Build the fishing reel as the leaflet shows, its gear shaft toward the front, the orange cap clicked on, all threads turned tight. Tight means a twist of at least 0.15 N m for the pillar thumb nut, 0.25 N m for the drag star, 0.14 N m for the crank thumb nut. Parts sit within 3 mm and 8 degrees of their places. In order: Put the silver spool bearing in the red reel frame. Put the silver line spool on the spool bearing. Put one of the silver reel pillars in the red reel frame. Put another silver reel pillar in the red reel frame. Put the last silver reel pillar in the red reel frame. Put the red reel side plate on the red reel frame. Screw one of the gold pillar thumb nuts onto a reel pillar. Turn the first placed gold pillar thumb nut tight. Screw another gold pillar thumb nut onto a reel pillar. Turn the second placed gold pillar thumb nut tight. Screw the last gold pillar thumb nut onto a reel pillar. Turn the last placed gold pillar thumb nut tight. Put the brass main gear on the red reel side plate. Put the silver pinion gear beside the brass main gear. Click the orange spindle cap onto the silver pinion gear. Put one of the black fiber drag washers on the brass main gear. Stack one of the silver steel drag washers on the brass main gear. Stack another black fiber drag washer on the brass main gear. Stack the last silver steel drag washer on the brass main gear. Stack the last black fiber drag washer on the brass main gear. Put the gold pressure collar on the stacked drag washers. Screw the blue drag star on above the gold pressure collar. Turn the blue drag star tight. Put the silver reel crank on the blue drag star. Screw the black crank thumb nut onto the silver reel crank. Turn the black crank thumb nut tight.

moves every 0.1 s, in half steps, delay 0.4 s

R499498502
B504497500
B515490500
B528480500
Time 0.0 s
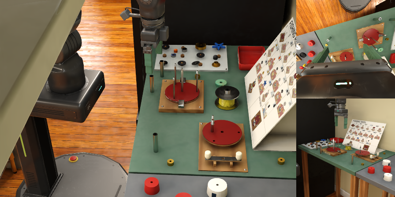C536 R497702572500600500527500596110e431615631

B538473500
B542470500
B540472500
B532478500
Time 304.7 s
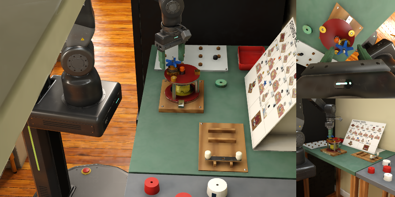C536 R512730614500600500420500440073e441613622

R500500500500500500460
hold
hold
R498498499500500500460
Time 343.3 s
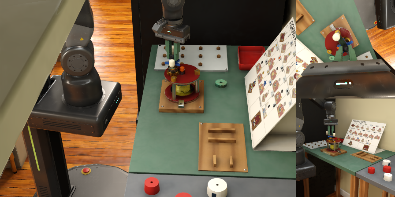C536 R513725615500600500428500570017e438613622

R500500500500614500500
R500500500500612500500
R500500500500612500500
R500500500500612500500
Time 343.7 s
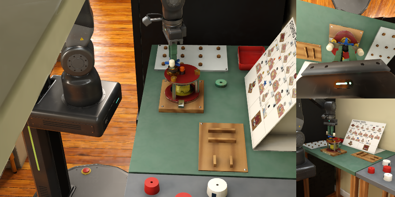C536 R513725615500600500503500600017e438613622

R500500500500614500500
R500500500499614502500
R500500500499612502500
R500500500500612500500
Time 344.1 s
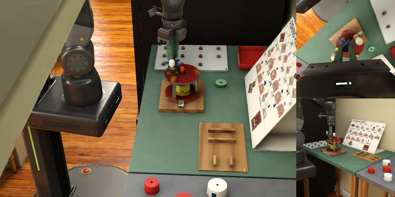C536 R513725615500600500575500566017e438613622

R500500500498612499500
R500500500500612500500
R500500500500614500500
R500500500500614500500
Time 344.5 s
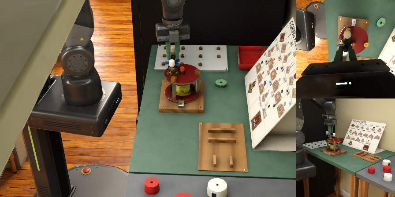C536 R513725615500600500599500489017e438613622

R500500500500606500500
R500500500500566500500
R500500500500524500500
hold
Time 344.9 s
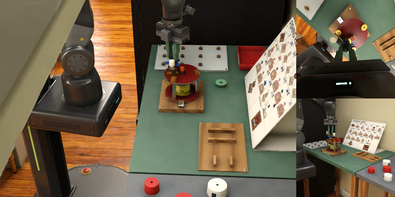C536 R513725615500600500559500419017e438613622

hold
R500500500500500500510
R500500500500500500508
hold
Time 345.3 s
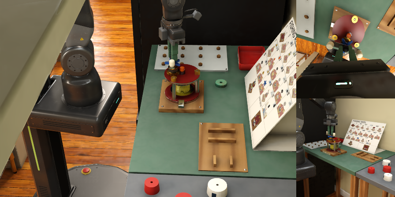C536 R513725615500600500532500405017e438613622

hold
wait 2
R498498499500492500500
R498498499500454500500
R498500499500412500500
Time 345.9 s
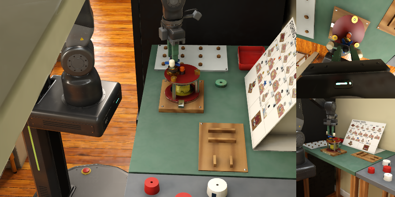C536 R514725615500600500532500405025e438613622

R499500502500390500500
R499500502500384500500
R500500500500384500500
R498500499500386500500
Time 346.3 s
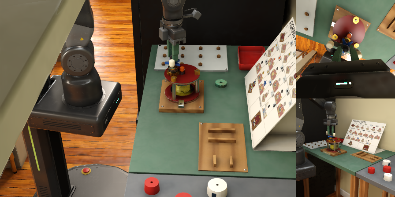C536 R513725615500600500553500415025e438613622

R498498499500386500500
R498498499500384500500
R500500500500384500500
R500500500500386500500
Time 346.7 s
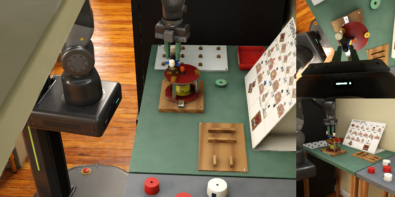C536 R513725615500600500599500483025e438613622

R500500500502386501500
R500500500502384501500
R500500500500384500500
R498498499500386500500
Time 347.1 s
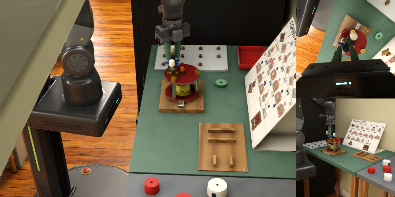C536 R513725615500600500578500562025e438613622

R498498499500386500500
R500500500500384500500
R500500500500384500500
R498500499500386500500
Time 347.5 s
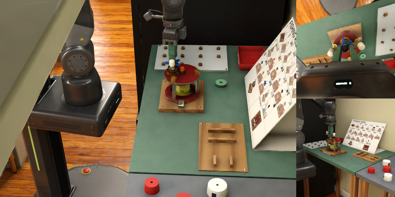C536 R514725615500600500505500600025e438613622

R498500499500386500500
R499500502500384500500
R499500502500384500500
R500500500500386500500
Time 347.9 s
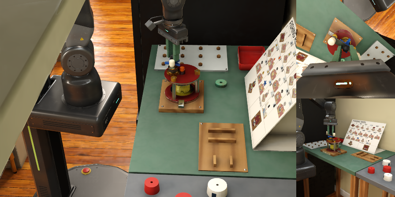C536 R514725615500600500429500570025e438613622

R498498499500386500500
R498498499500384500500
R498500499500384500500
R500500500500394500500
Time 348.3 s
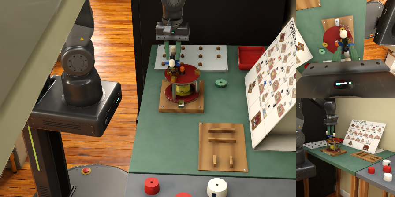C536 R513725615500600500400500493025e438613622

R500500500500432500500
hold
hold
hold
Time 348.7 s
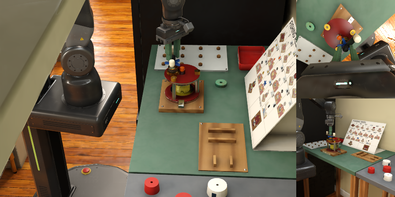C536 R513725615500600500439500421025e438613622

R500500500500500500475
hold
hold
hold
hold
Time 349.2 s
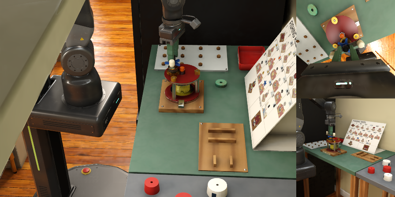C536 R513725615500600500456500410025e438613622

hold
R499498502501526498500
R499498502501570498500
R499498502500602500500
R499498502500614500500
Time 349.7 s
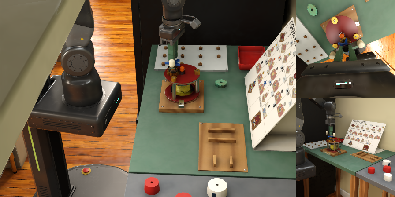C536 R513725615500600499456499410017e438613622

R499498502501616498500
R499498502500616500500
R500498500500616500500
R500498500500616500500
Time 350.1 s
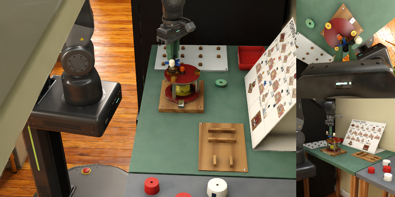C536 R513725615500600500416500445017e438613622

R500498500500616500500
R500498500498614499500
R500498500498614499500
R500498500500616500500
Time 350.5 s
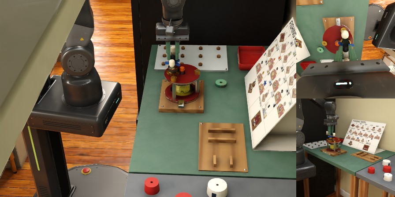C536 R513725615500600500404500527017e438613622

R500498500500616500500
R500498500498614499500
R500498500498614499500
R500498500500616500500
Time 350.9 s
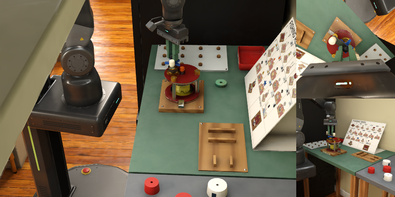C536 R513725615500600500456500590017e438613622

R500498500500616500500
R500498500500614500500
R500498500500614500500
R500498500500616500500
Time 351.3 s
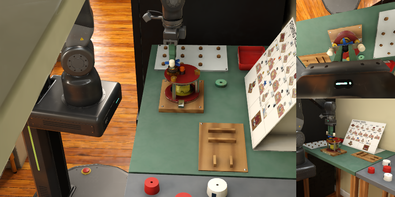C536 R513725615500600500538500593017e438613622

R500498500500616500500
R500498500499614502500
R498498499499614502500
R498498499500616500500
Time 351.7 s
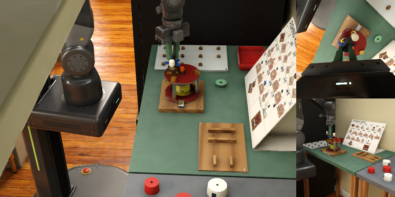C536 R513725615500600500594500533017e438613622

R498498499500616500500
R498500499500614500500
R498498499500590500500
R498498499500546500500
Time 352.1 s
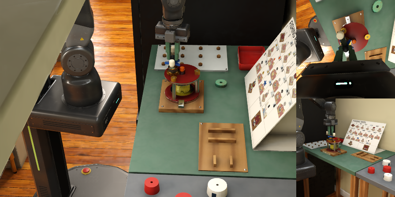C536 R513725615500600500587500451017e438613622

hold
hold
R498498499500498500510
R498498499500500500508
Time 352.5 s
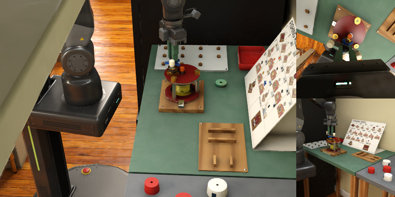C536 R513725615500600500534500406017e438613622

hold
hold
R500500500500492500500
R499500502500452500500
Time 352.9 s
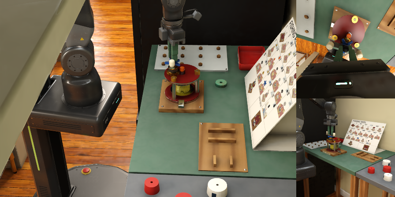C536 R513725615500600500533500406017e438613622

R499500502500408500500
R498500499500388500500
R500500500500384500500
R500500500500384500500
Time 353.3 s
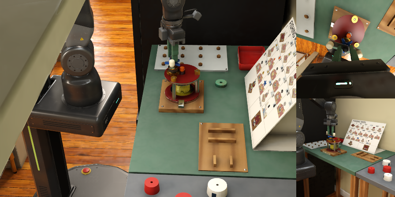C536 R513725615500600500538500408025e438613622

R500500500500384500500
R498500499500384500500
R498498499500384500500
R500498500500384500500
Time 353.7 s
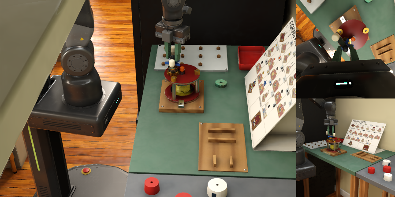C536 R513725615500600500593500464025e438613622

R500500500500384500500
R500500500500382500500
R498500499502382501500
R498498499502384501500
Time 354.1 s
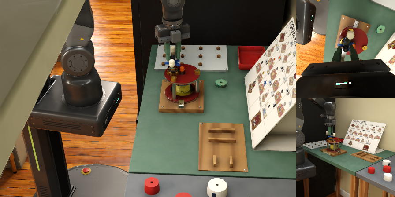C536 R513725615500600500588500547025e438613622

R500500500500384500500
R499500502500384500500
R499500502500384500500
R500498500500384500500
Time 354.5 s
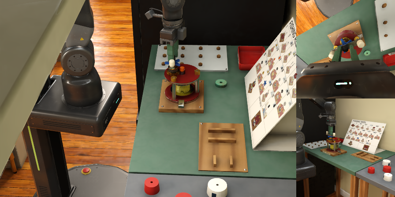C536 R513725615500600500522500597025e438613622

R498498499500384500500
R498500499500384500500
R498500499500384500500
R500500500500384500500
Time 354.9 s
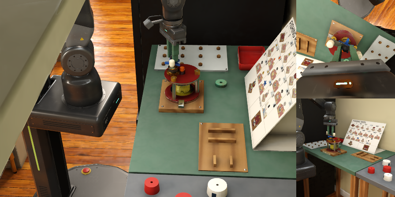C536 R513725615500600500441500581025e438613622

R500500500500392500500
R500500500500430500500
hold
hold
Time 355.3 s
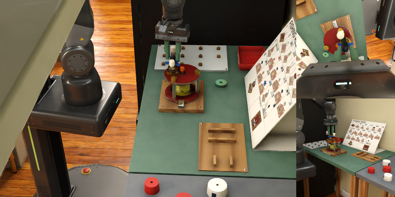C536 R513725615500600500400500509025e438613622

hold
R498498499500500500475
hold
hold
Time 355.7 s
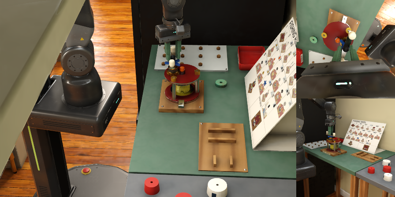C536 R514725615500600500405500468025e438613622

hold
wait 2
R500500500500526500500
R500500500500572500500
R500500500500606500500
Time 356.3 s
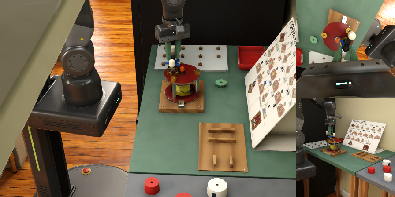C536 R513725615500600500405500468017e438613622

R500500500498618499500
R500500500498618499500
R500500500500618500500
R500500500500620500500
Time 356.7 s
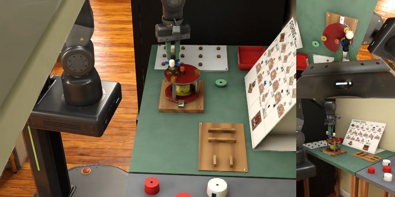C536 R513725615500600500400500501017e438613622

R500500500498620499500
R500500500498618499500
R500500500498618499500
R500500500498620499500
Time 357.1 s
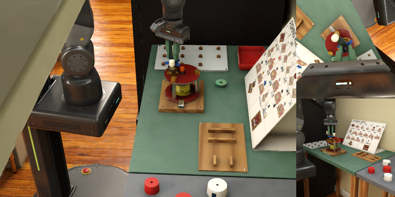C536 R513725615500600500437500577017e438613622

R500500500498620499500
R500500500500618500500
R500500500500618500500
R500500500500618500500
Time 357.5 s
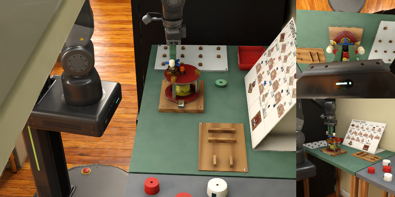C536 R513725615500600500519500598017e438613622

R500500500500620500500
R500500500500620500500
R500500500500620500500
R500500500500594500500
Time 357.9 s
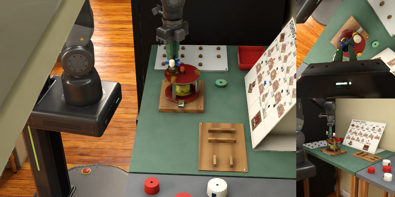C536 R513725615500600500587500549017e438613622

R500500500500548500500
hold
hold
R498500499500502500511
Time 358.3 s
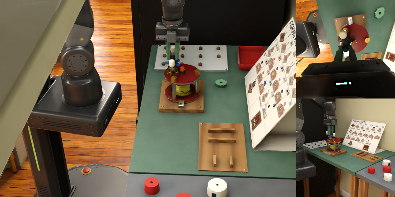C536 R513725615500600500594500467018e438613622

hold
hold
hold
hold
R500500500
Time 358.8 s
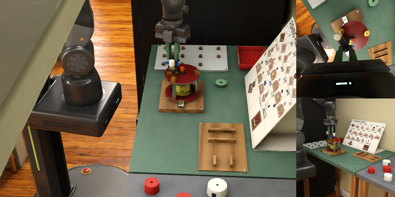C536 R513725615500600500590500456018e438613622

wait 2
R500474500
R500444500
R498416499
R498404499
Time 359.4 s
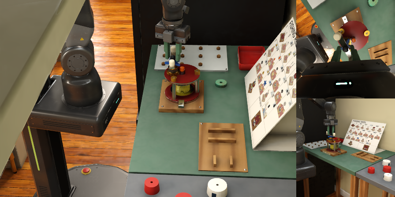C536 R513725615500600500589500455029e438613622

R498410499
R500432500
R500462500
hold
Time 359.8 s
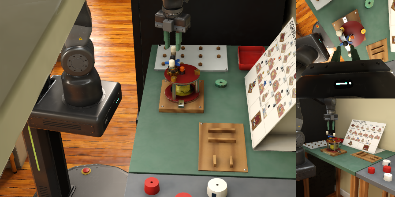C536 R513709615500600500589500455029e429613621

hold
hold
hold
hold
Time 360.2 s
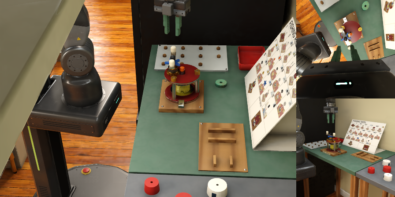C536 R513700615500600500589500455029e426613621

hold
hold
hold
hold
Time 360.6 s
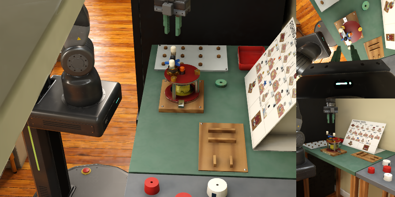C536 R513700615500600500589500455029e426613621

hold
hold
hold
hold
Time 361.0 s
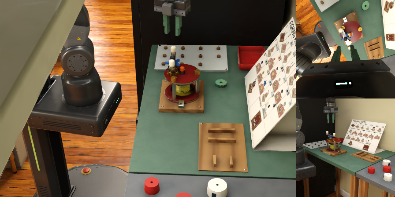C536 R513700615500600500589500455029e426613621

done
